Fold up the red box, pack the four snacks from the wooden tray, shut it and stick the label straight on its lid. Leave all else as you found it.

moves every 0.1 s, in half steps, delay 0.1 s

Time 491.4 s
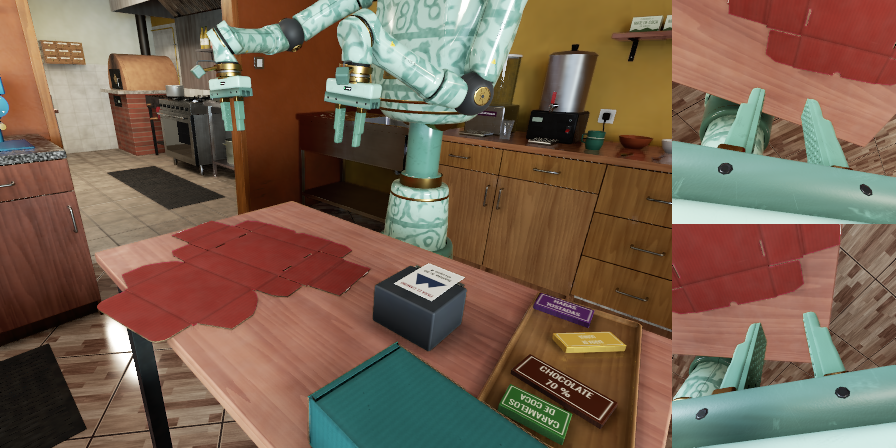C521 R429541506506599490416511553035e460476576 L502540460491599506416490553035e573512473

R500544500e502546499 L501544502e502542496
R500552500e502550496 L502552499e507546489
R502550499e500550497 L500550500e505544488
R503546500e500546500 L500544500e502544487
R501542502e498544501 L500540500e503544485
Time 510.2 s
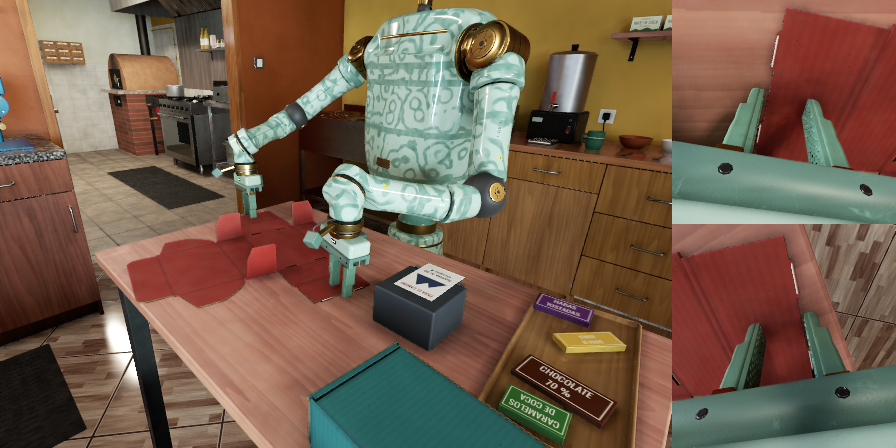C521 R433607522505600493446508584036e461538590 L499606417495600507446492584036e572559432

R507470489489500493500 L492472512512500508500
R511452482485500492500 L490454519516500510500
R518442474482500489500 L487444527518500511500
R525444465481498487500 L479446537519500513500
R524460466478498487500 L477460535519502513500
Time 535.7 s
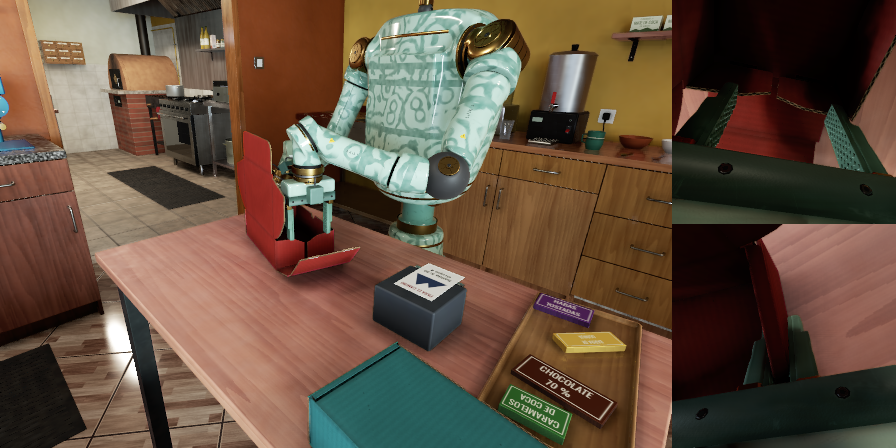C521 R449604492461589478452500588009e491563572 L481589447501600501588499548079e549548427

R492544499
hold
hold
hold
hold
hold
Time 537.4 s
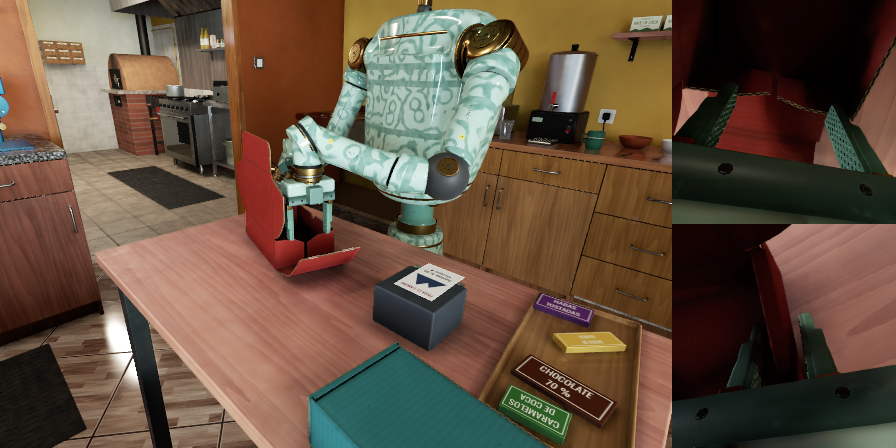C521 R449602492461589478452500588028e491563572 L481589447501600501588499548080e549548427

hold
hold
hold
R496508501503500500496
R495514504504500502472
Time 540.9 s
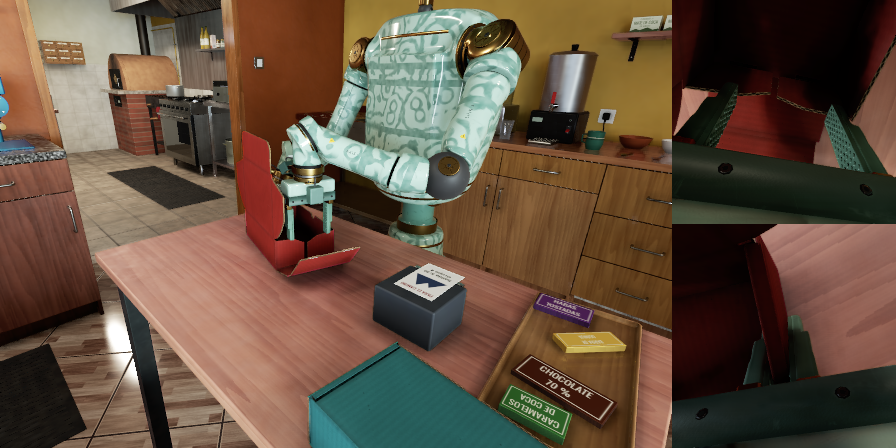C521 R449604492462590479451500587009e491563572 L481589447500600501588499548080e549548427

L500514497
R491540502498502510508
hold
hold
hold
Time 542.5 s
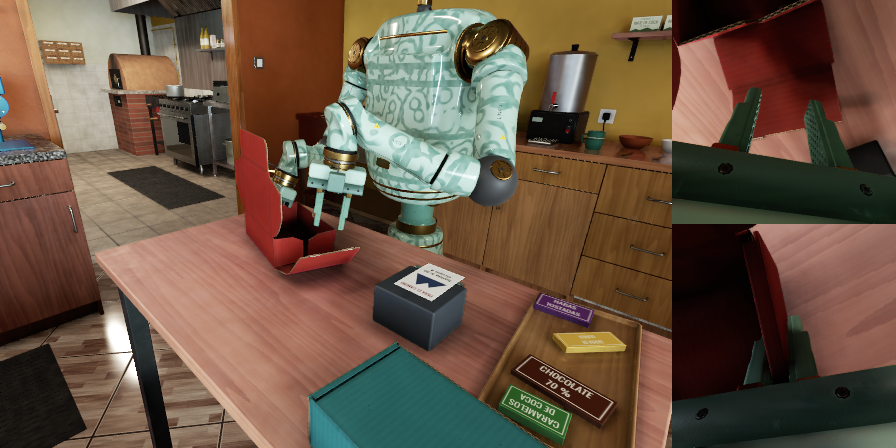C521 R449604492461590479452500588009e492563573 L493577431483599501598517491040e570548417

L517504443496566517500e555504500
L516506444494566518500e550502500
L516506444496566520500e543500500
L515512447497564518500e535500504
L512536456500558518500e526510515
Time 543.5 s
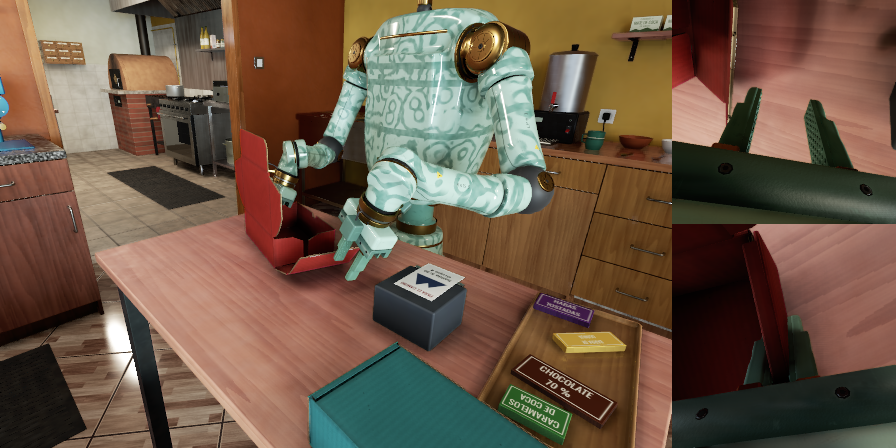C521 R449604492461590479452500588009e492563573 L501591408463589525544541420040e588553422

L498502501
hold
hold
hold
L497500500
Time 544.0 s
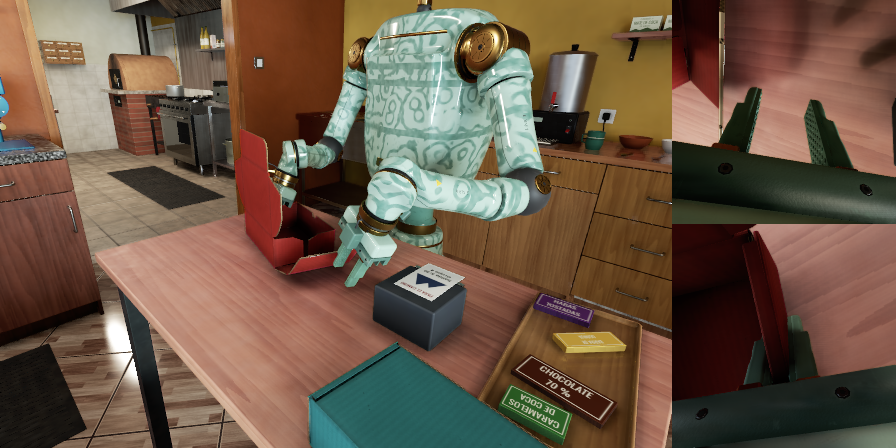C521 R449604492461590479452500588009e492563573 L501593409463589525544541420040e588554423

hold
hold
hold
L487518522505500503500
L474534543511500507500
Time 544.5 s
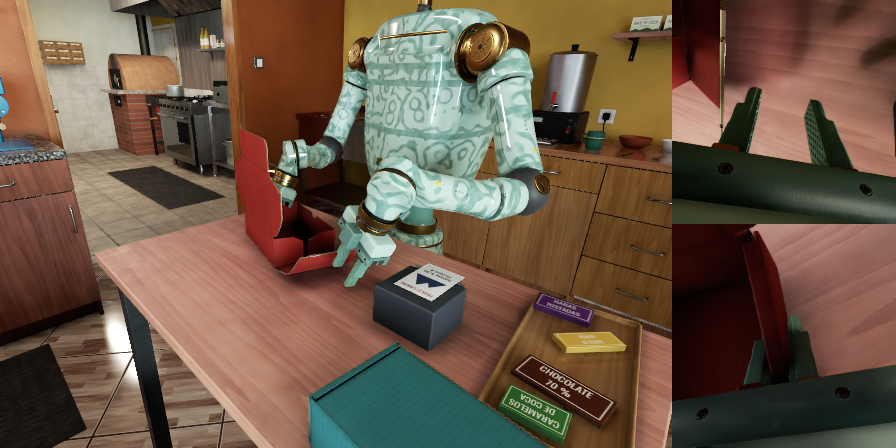C521 R449604492461590479452500588009e492563573 L500593409462589525544541420040e587554423

L469542553514500507500
L470534552511500507500
L475502548507500505500e485516526
L478466542
L479450539505500503500
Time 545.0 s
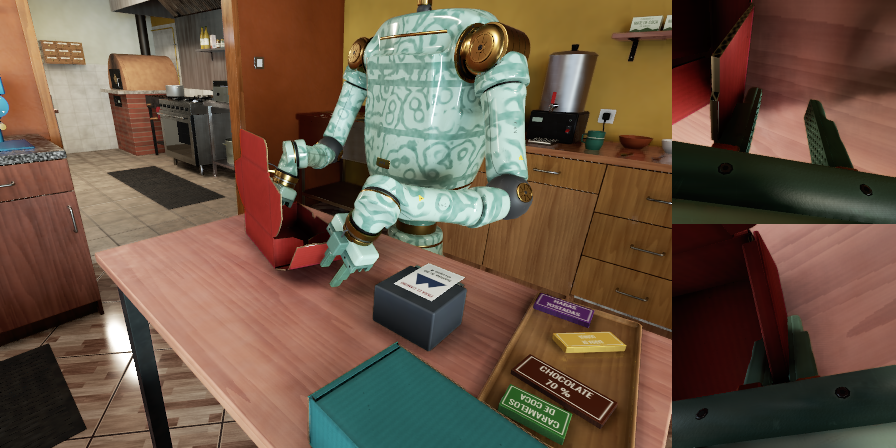C521 R449604492461590479452500588009e492563572 L493599422458585533542550424040e584559431

L479456539510500505505
L475466542514500507500
L472474548514500507511
L469484553512500505500e480512523
L467490557510500505500e478514529
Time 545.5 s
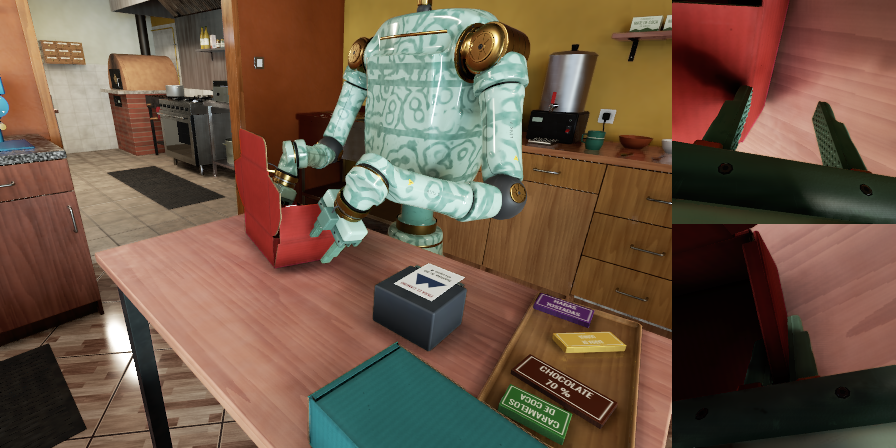C521 R449604492461590479452500588009e492563573 L487589433454579540539558429056e581559431

L467494557505500503500e478512529
L470498552e478510527
L474502549497500500500
L477508546492500497500
R496506498 L483512533484500490500
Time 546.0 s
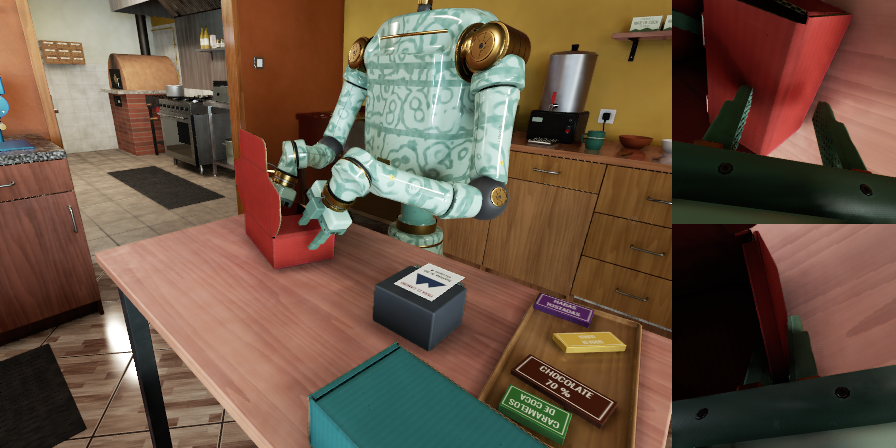C521 R449604492461590479452500588009e492563572 L479589446453578541538560430056e575562438

L490516516474500485497
L498518504462498483500
L499520496452496484489e475502514
L492528491445494492500
L481538490440494501493
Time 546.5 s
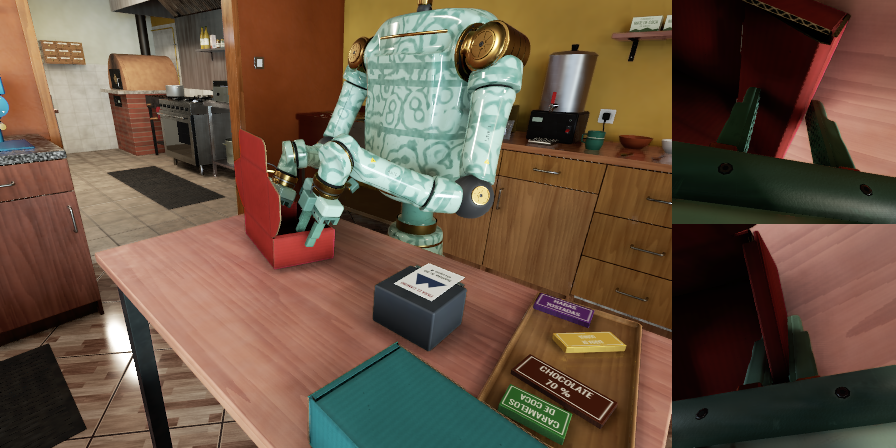C521 R449604492462590479452500588009e492563572 L478592449464592514546531417042e569562440

L474546482444494508500
L470546484455498512497
L482532479474500509500
L497516479490500503490
L504508483498500501467
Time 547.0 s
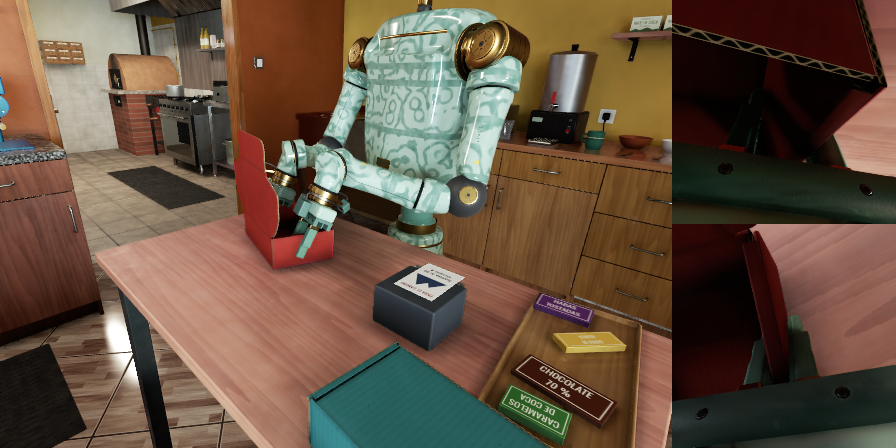C521 R448604493462590480453500588009e492563572 L473601445459589478548500412027e566563444

hold
hold
hold
hold
hold
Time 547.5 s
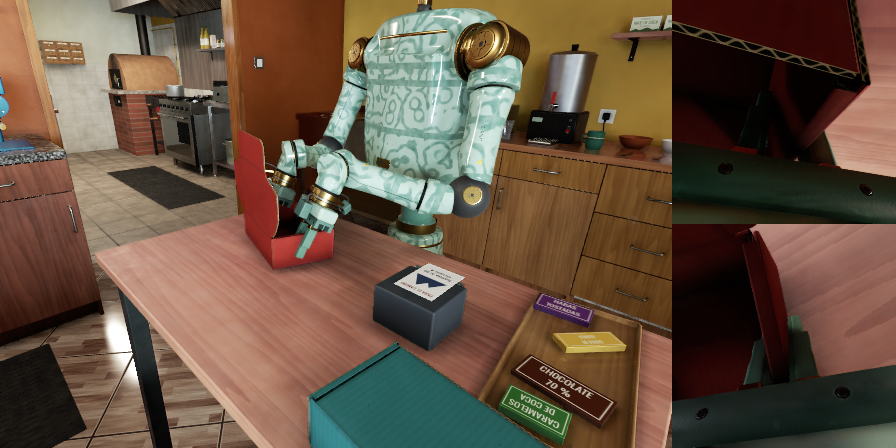C521 R448604493462590480453500588009e492563572 L473601444458588480548503412022e568563442

hold
hold
hold
hold
hold
hold
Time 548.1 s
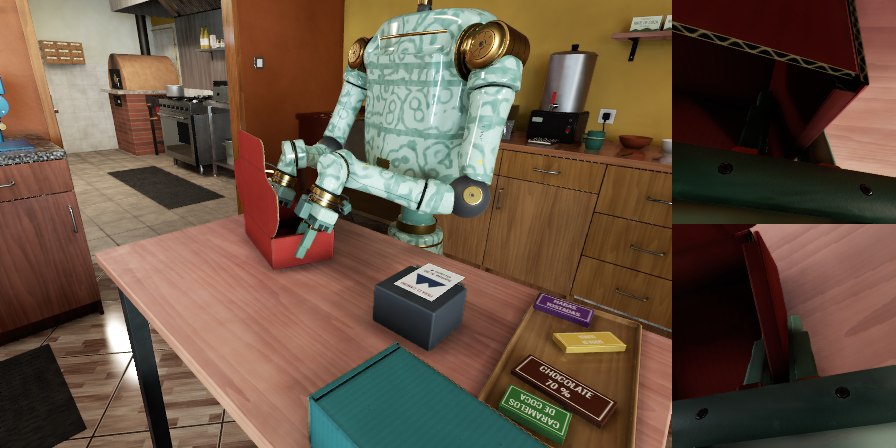C521 R448604493462590480453500588009e492563572 L474601444458588480548503412021e568563442

hold
hold
L499500498500500500500
hold
hold
hold
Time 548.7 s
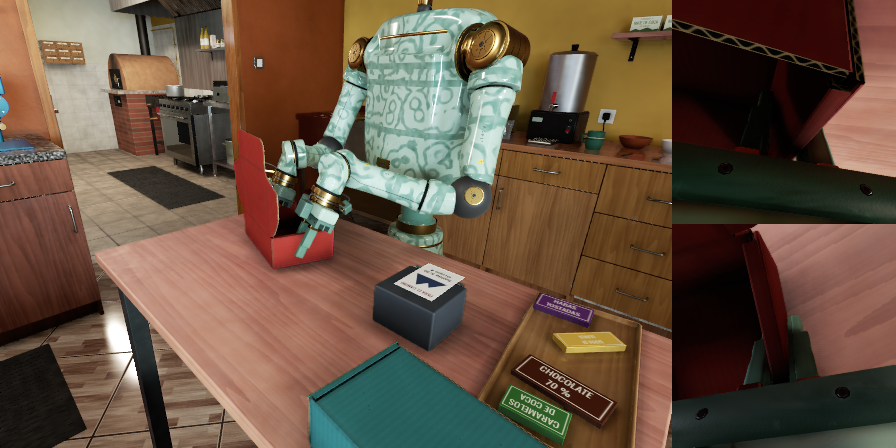C521 R448604493462590480453500588009e492563572 L474600444457588481548505412020e569563442

L500504500497500497510
L500504500497500497504
hold
hold
L499500498
hold
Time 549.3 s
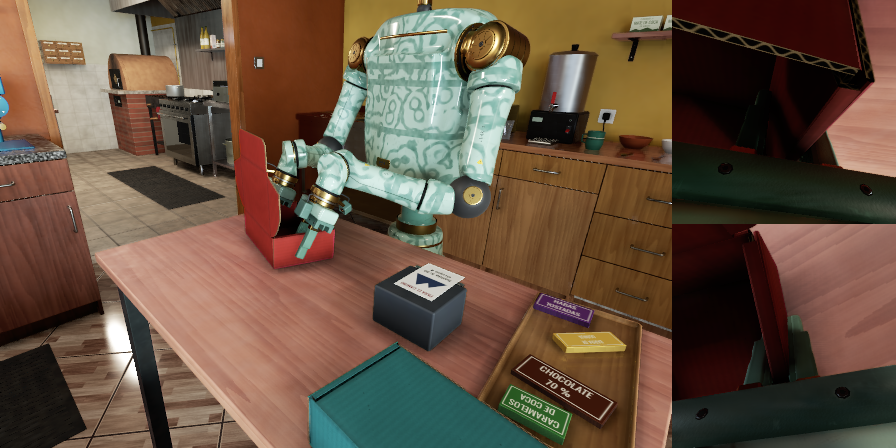C521 R448604492461590479452500588009e492563572 L474601444458588481548503412024e568563442

L499500498500500500490
L499500498500500500490
L498500501500500500490
L498500501500500500490
L498502501497500500490
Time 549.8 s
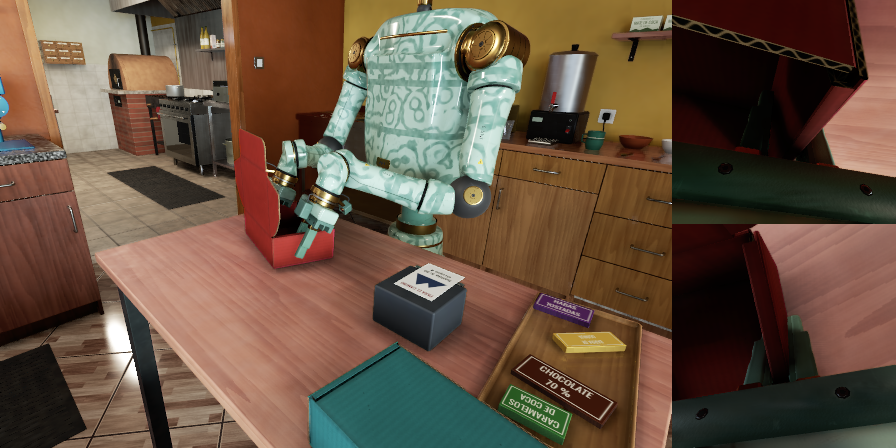C521 R448604492461590479452500588009e492563572 L474600444457589481548504412019e568563442

L498502501497500500500
hold
hold
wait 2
L498504501497500500510
L500506497495500497505
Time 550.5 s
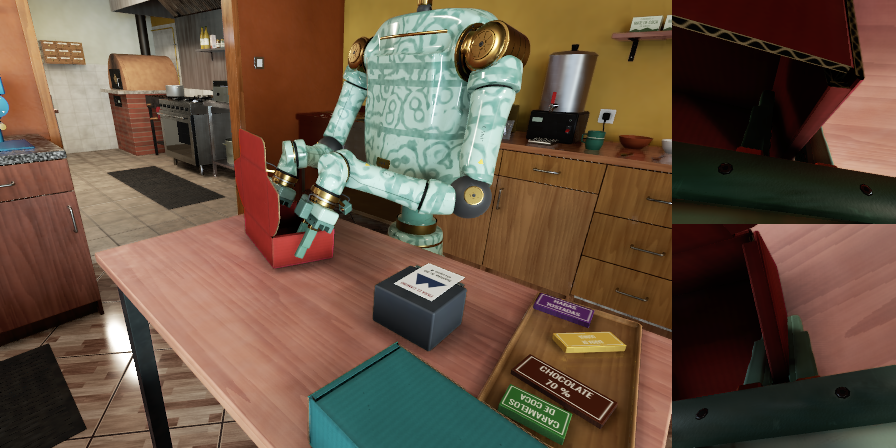C521 R448604492461590479452500588009e492563572 L474600444457588481548504412018e568563442

L502508496492498497500
L502504493
hold
L503500492499500498500
L505498490499500498495
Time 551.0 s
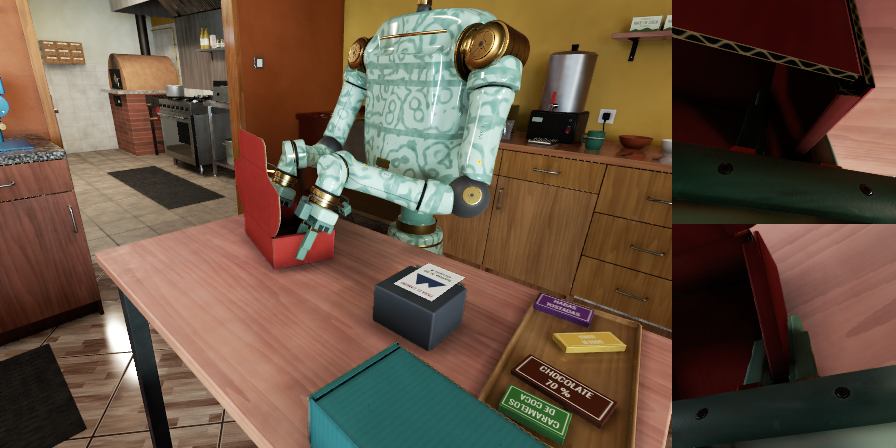C521 R448604492462590479452500588009e492563572 L474601443458588478548501412024e568563443

L503496492
L501496492497500500490
L499498496497500500490
L497504500496500498491
L497504500496500498492
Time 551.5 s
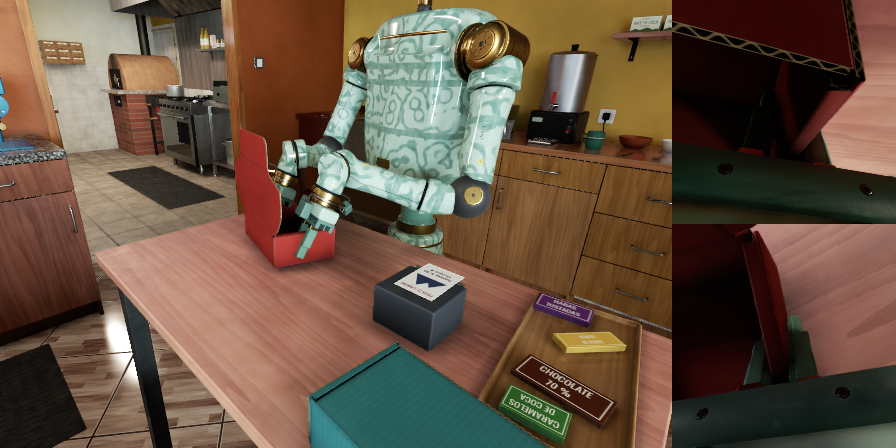C521 R449604492461590478452500588009e491563573 L474601443458588479548502412016e568563442

L497502500497500500492
hold
hold
L500502500496498498500
hold
hold
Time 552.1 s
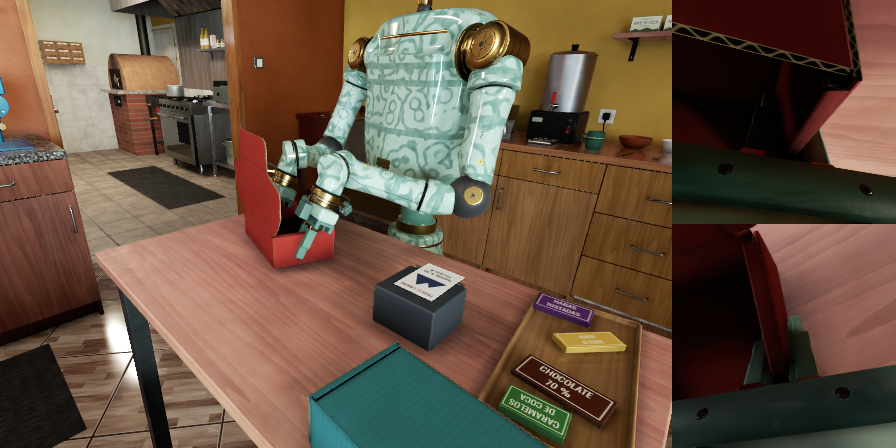C521 R449604492461590479452500588009e492563572 L474601443458588479548501412015e568563442

L502500496497500500510
L505498490497500500504
L507498484495498497500
L509498479495498497500
L507498478
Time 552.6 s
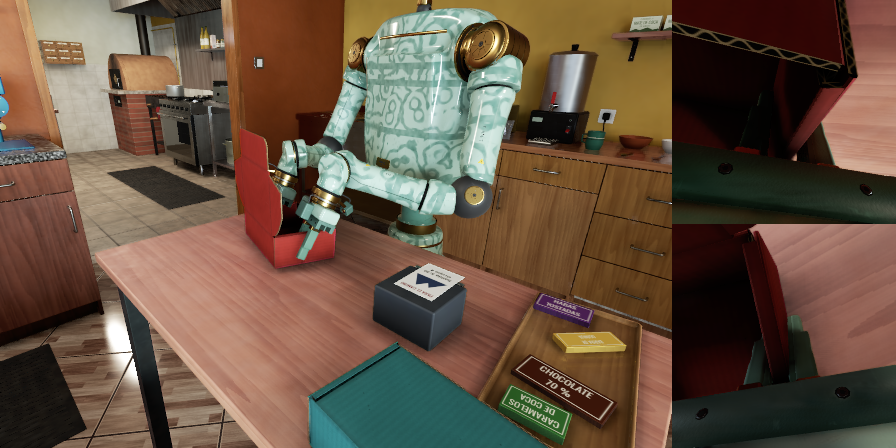C521 R449604492462590478451501587009e491563573 L475601442459589478548501412020e569563441

L506500482496498498479
L497502497497498500500
L492502507498500501500
L492504509
hold
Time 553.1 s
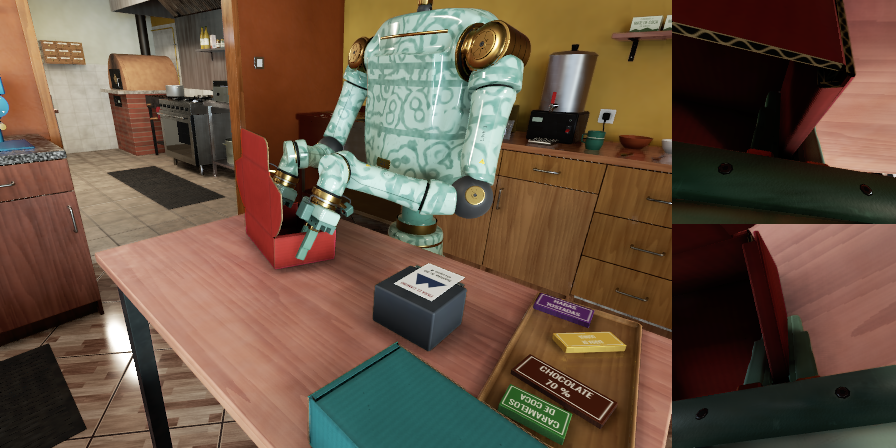C521 R449604491461589478452500588009e492563572 L475601441459588477548500412008e569562441

L497502508501498502500
hold
hold
L498510507501498502508
L498518504
L500526503
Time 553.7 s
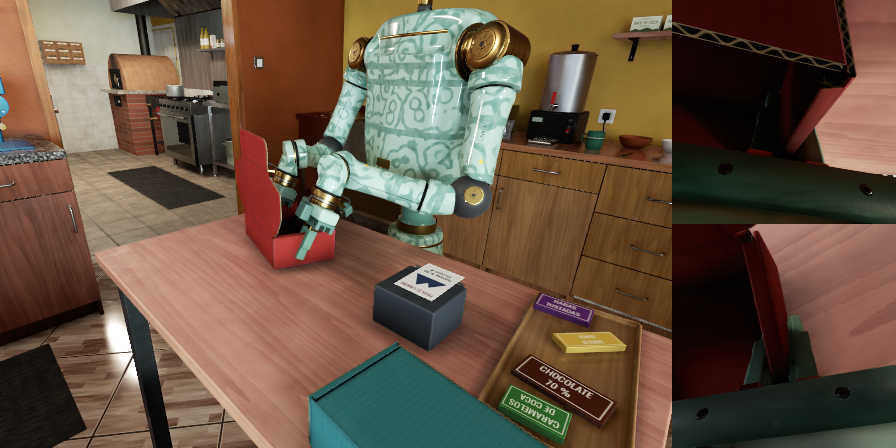C521 R449604492462590479452500588009e492563572 L475601442459589478548500412009e568563441

L501532504500500500508
L503538503
L503540503
L501538502
hold
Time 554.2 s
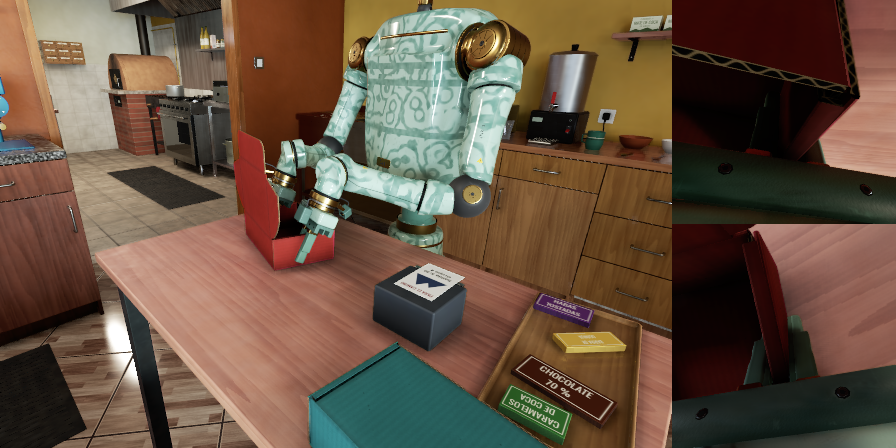C521 R449604492463591480452500588009e491563571 L475603442461590479548500412010e567562441

hold
hold
hold
R494502502495498512531 L500518500497500508490
R496498501 L500506500
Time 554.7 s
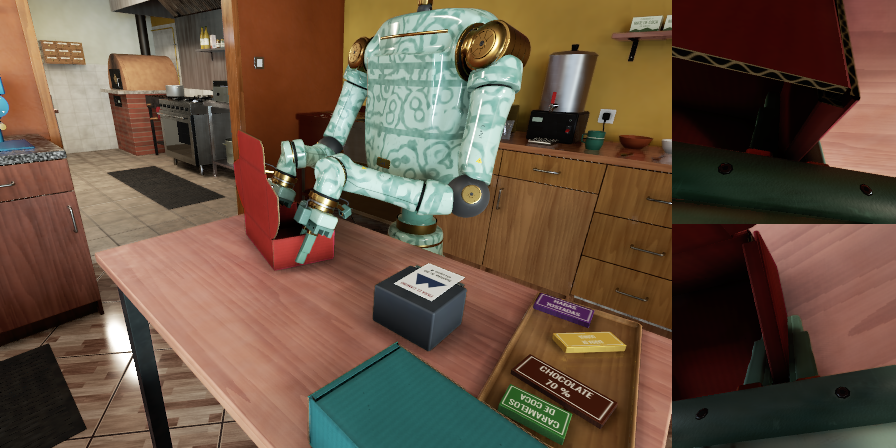C521 R449604492463591480452500588009e491563571 L475604442462590479548500412009e567562441

R504478507 L500504500
R519452516495500510500 L500502500
R533420520495502510500
R535402523495502504500
R509406532491498489500
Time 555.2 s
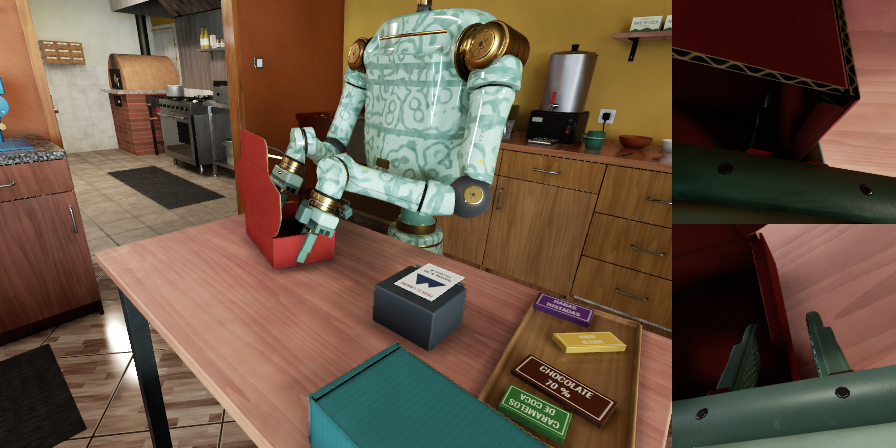C521 R453592495458588478453500588040e495564574 L475603442460589479548500412009e568562441

R474422541485496470500e498498494
R440444546482494455500
R421458544480490446460
R409464536480490446500
R403466520482492455500
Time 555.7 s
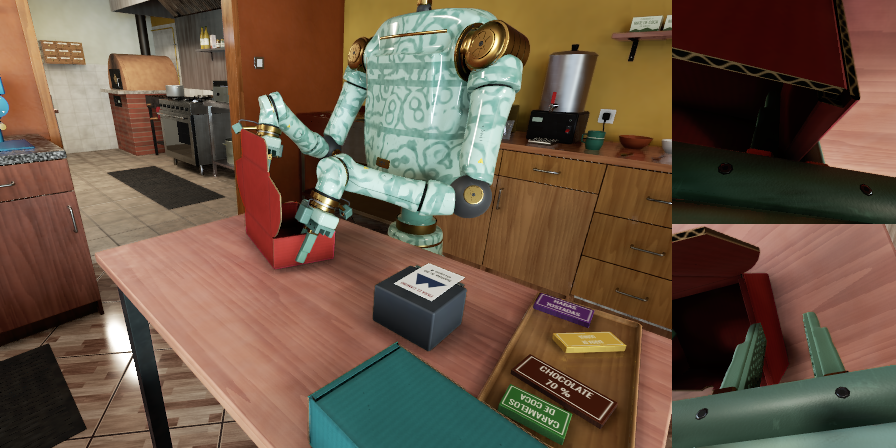C521 R442576506490593463453528584019e490563573 L475603442460589479548500412009e568562441

R403476485487496472500e418450460 L500506500
R414488452494498487500e443456430
R460498432
R505500435
R539500466500502503500
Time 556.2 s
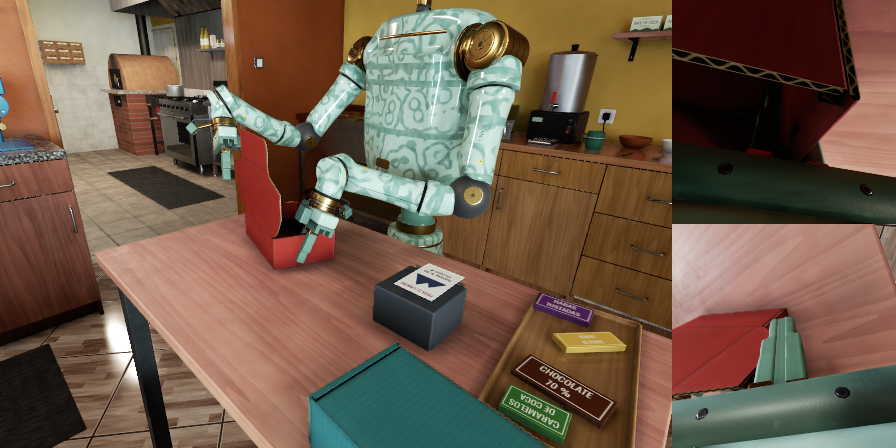C521 R423572498509590457458542580000e472551562 L475603442461590479548500412009e568563441

R554500496
R557502512
R555502508e531524518
R552500500 L500506500498498504500
R551502488
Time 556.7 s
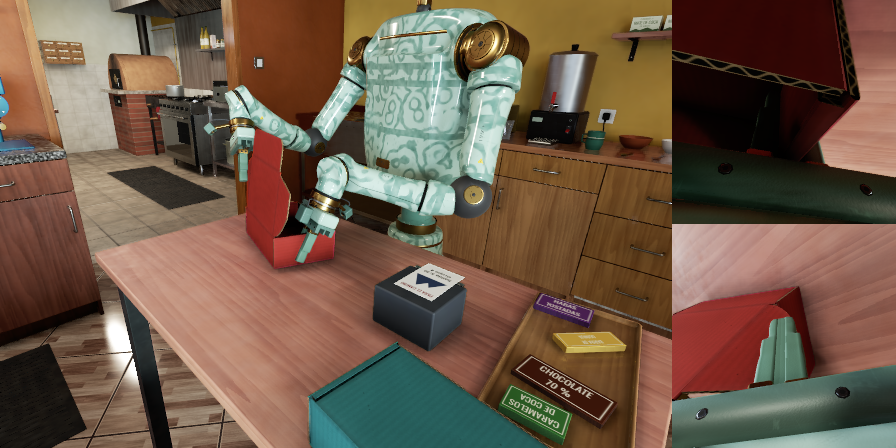C521 R436572497507590457458542580000e478556564 L475603442460589479547500412009e568562441

R546502479
R539502475
R530500474
R523500483501500502540
R515506532503504513500e531518526
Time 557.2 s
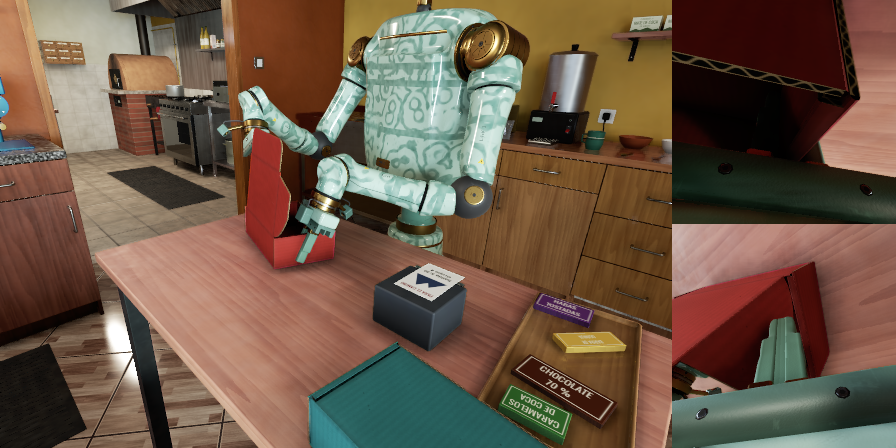C521 R446572492507590457458542580000e483558564 L475603442460589479548501412009e569562441

R513512586505506527500e553530571
R513514620507508533500e566532599 L500508500
R511514620509508532500e568524597
R505508577507506520500e546512563
Re518502527
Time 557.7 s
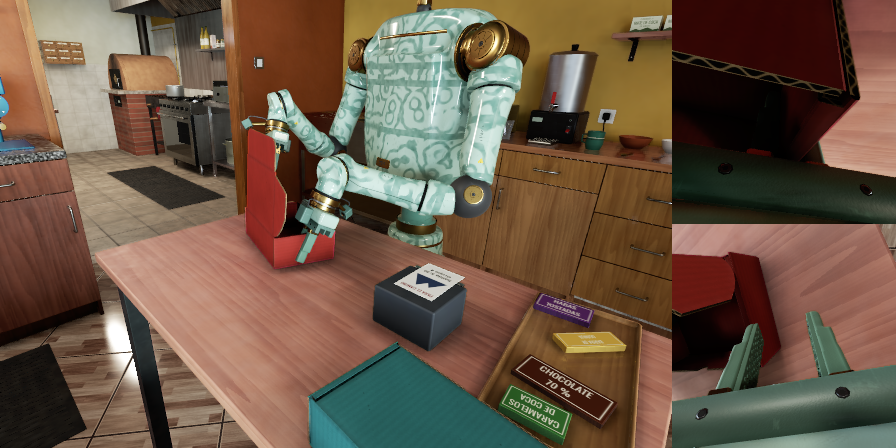C521 R449575515484591462455528585040e495564580 L475603442460589478548500412009e568562441

R498502504503500503500
hold
hold
hold
hold
hold
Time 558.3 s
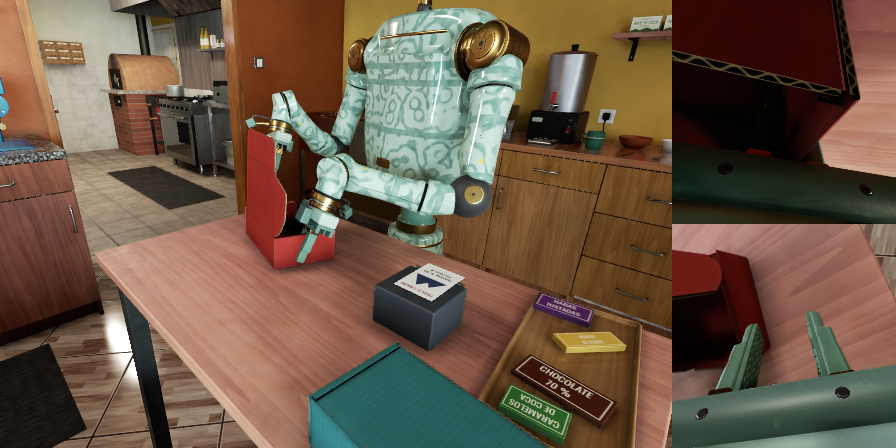C521 R449575516481591463454525585040e498564584 L475603442460589479548500412009e568562441

hold
hold
R498500501 L500500500500500500500
hold
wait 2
L500500500500500500531
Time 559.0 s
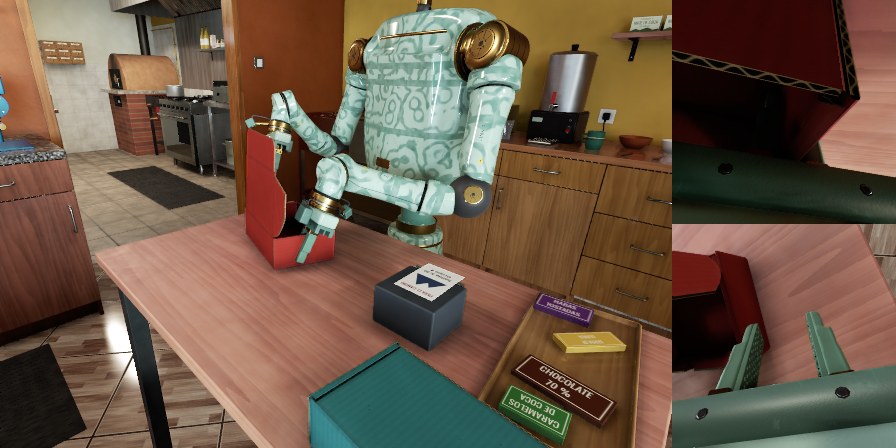C521 R449575516481591463454525585040e498564584 L475603442461589479548500412009e568562441

L500500500
hold
hold
L501500502
L508482506497500505500
L519456513497500508500
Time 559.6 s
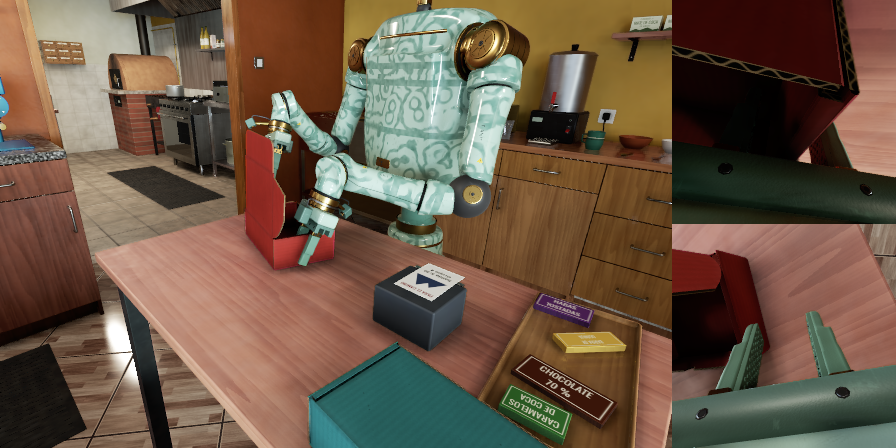C521 R449575516481591463454525585040e498564584 L475603442461590479548500412040e568562441

L534420518497500508500
L542394522498498507530
L551406507507482502500e513516546
L554438483520458499500
L555468466527440498500
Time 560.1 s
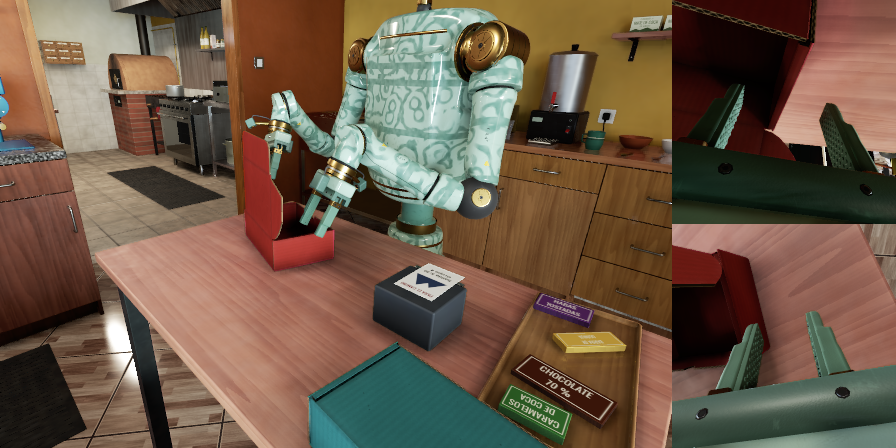C521 R449575516481591463454525585040e498564584 L483584446457587477551503414070e573564446

L551484459529436497500
L550492457530434495500
L550494454530436495500
L539496466521452497500e481502540
Le506500476
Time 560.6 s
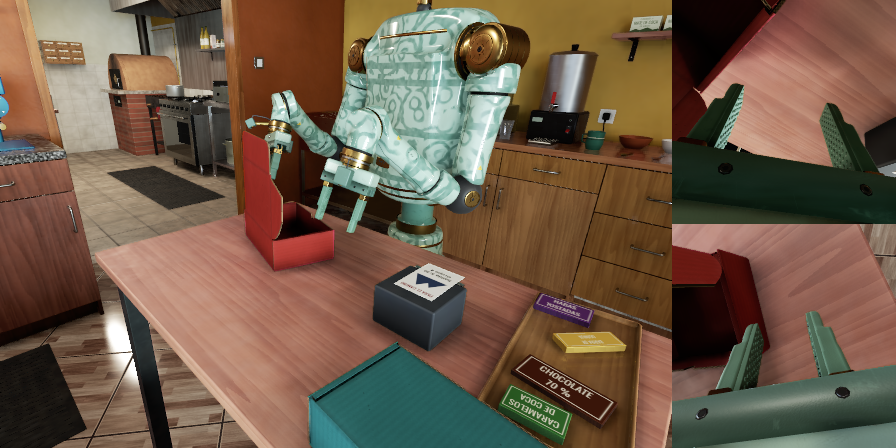C521 R449575516481591463454525585040e498564584 L497579436471594482588519456070e571568465

Le523496428
L503502500e528488410
L503502503502500499500e526482404
Le523474398
L501502502e518464395
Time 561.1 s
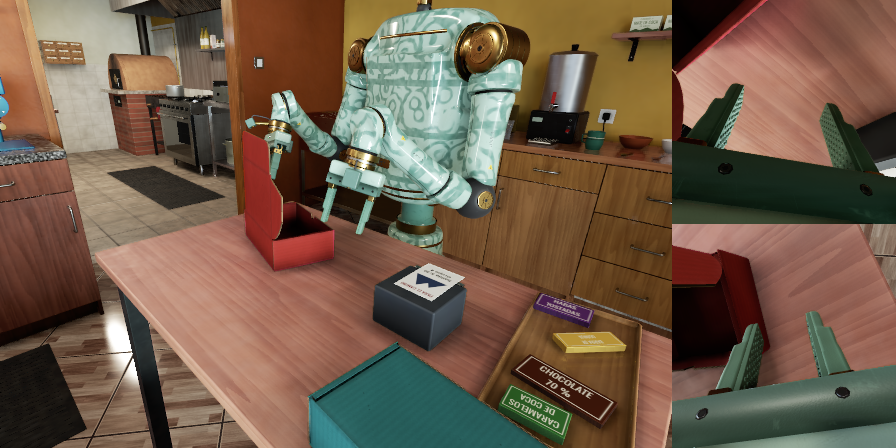C521 R449575516481591463454525585040e498564584 L500579434473595483592520466070e576566449

Le515456398
L501502502502502499500e509448403
L501500502e506442408
L521500482509486498500e521446424
L553498452519460497500
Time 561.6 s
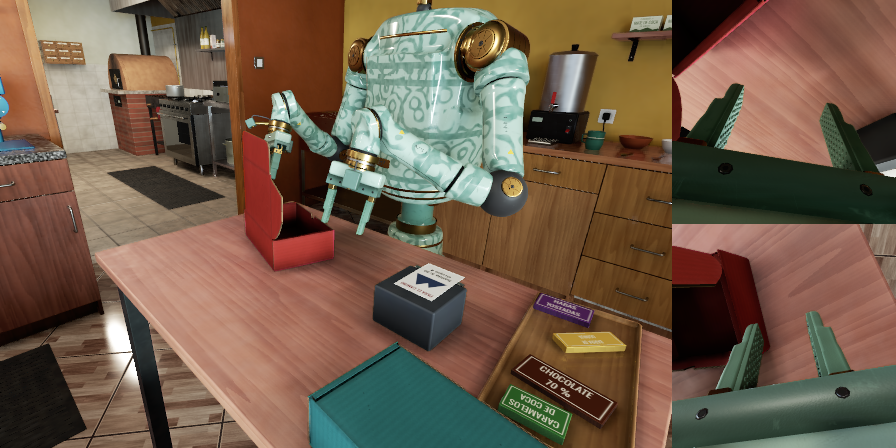C521 R449575516481591463454525585040e498564584 L499579434474595482592519466070e579554424

L577496426523450496500
L589496410519456494500e592450460
L591496403512466492500e596444468
L593498402509470492500e594440475
L591500401506472492500e588436483
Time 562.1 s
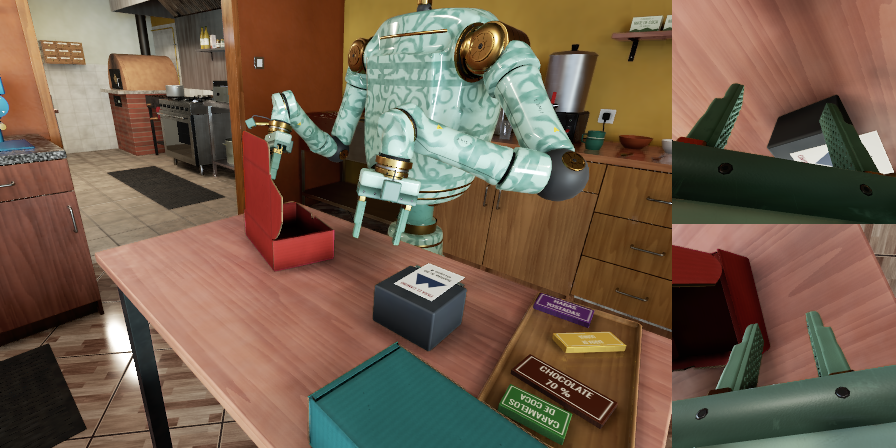C521 R449575516481591463454526585040e498564584 L518578415482598489598518503070e598541412

L591500401506472492500e577438489
L591498401506472492500e568444497
L591500401506472492500e556456504
L590498399506472492500e543468508
L590498399506472492500e532480510
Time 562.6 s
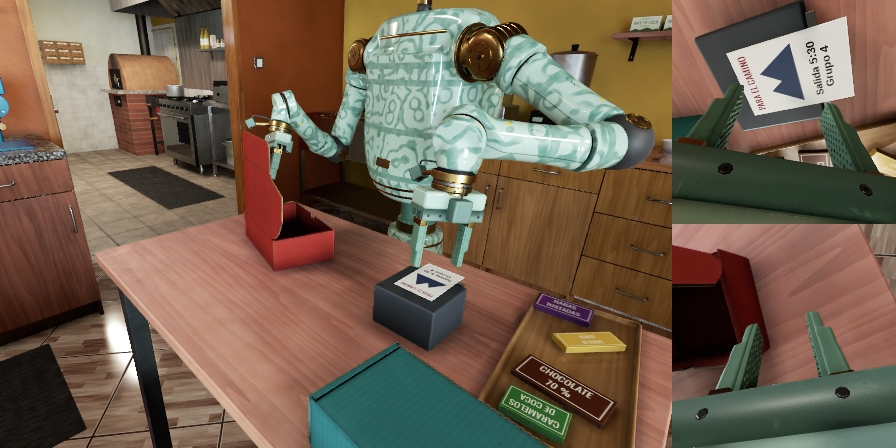C521 R449575516481591463454526585040e498564584 L542578389490599493595512529070e618527410

L590502399506472492500e522488507
L592506398505472490500e510492502
L593512399505474490500e502496499
L591520401505476493500e489502493
L582524411503480495500
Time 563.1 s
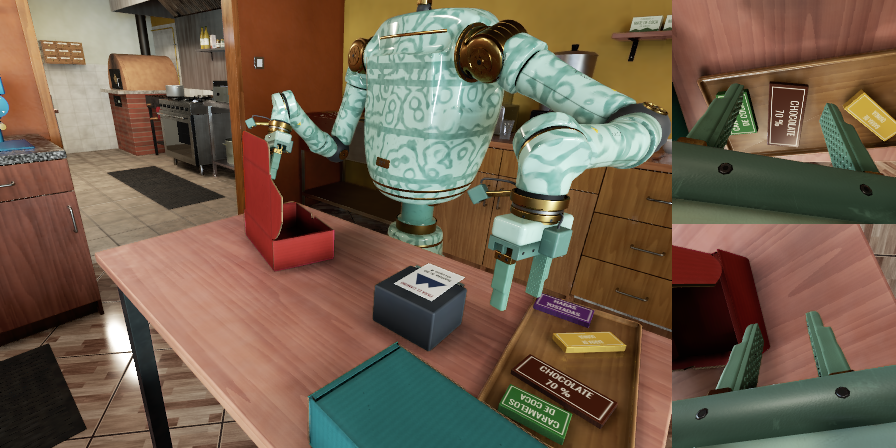C521 R449575516481591463454526585040e498564584 L566579363497600498586504552070e623523411

L567524427503484495500
L543516452
hold
hold
L500502503499500498500
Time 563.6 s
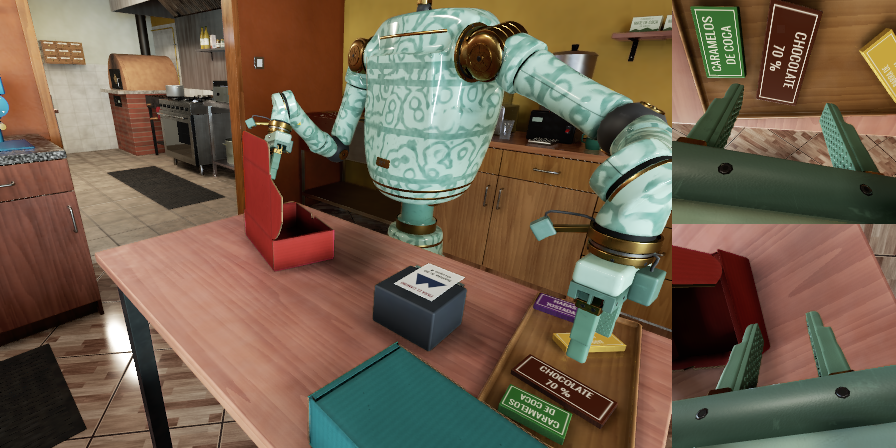C521 R449575516481591463454525585040e498564584 L580583347499600501579500561070e619523408

hold
L497522505
L489554512
L486578517500498500500
L488584513
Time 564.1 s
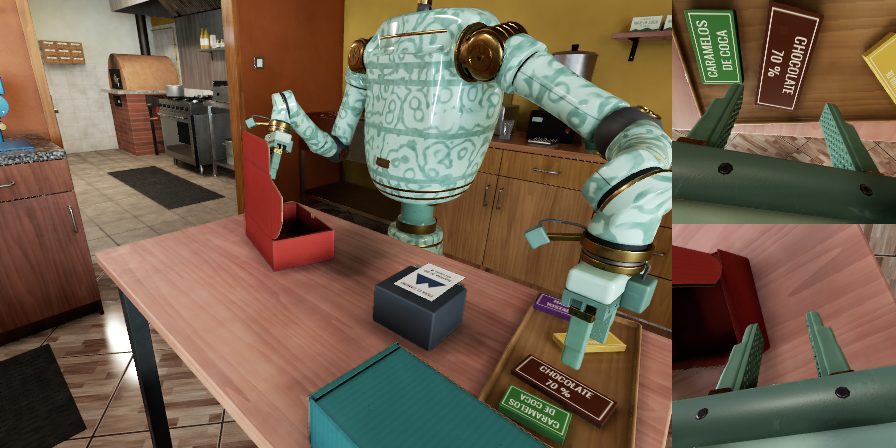C521 R449575516481591463454525585040e498564584 L579589349500600500579500561070e618525409

L492570509
L495546504
L498528501
L502522499
L500516500
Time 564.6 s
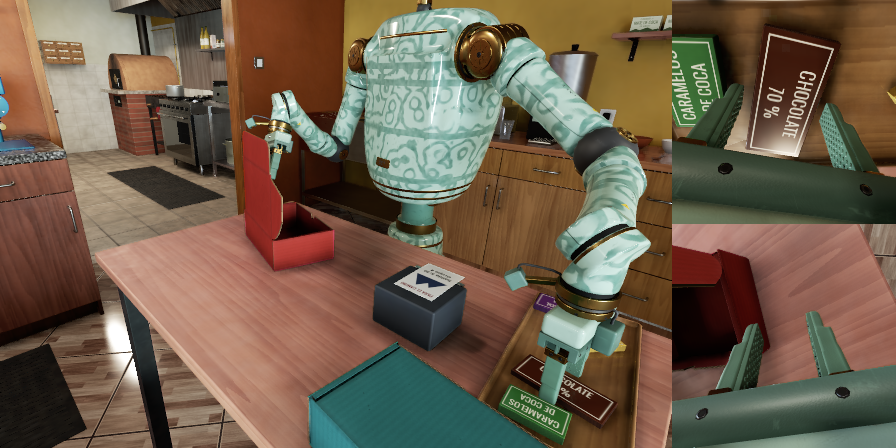C521 R449575516481591463454525585040e498564584 L577604351500600500579500562070e613533412

L501508502
R502500499
hold
hold
L503506503
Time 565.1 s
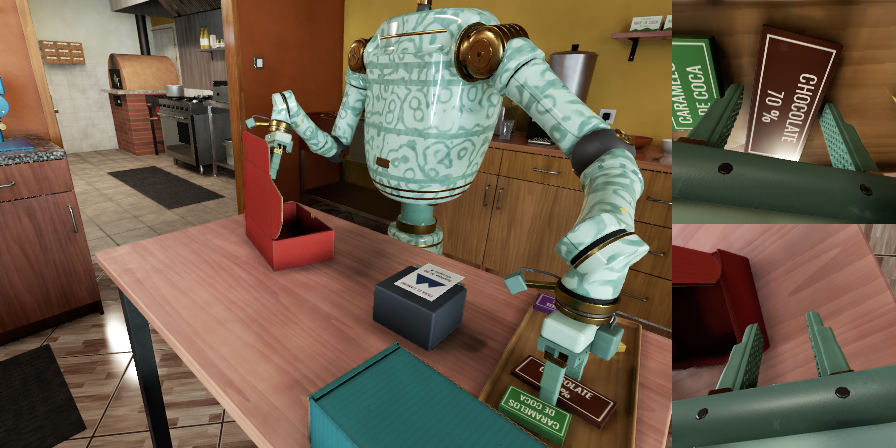C521 R449575516481591463454526585040e498564584 L577606350499600499579501562070e613534412

L503502503502500499497
L501500502
L501500502502500499497
hold
L501500502500500497497
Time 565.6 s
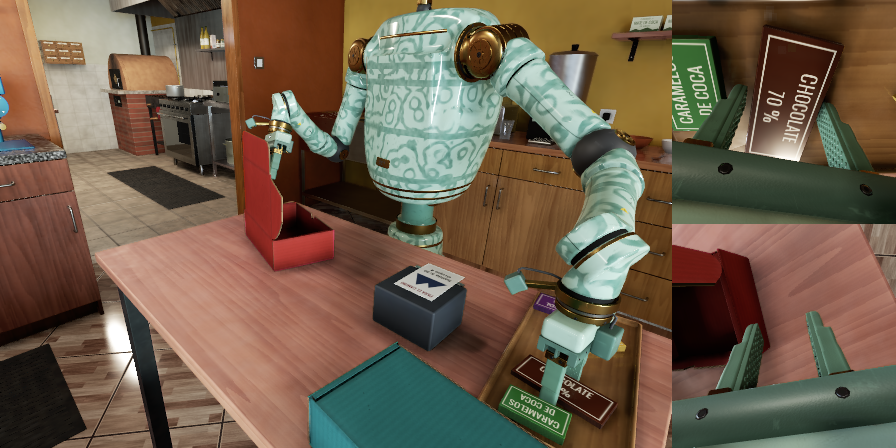C521 R449575516481591463454525585040e498564584 L577606350499600500579501562064e613534412

hold
L501500502502500499497
hold
L501500502500500500497
hold
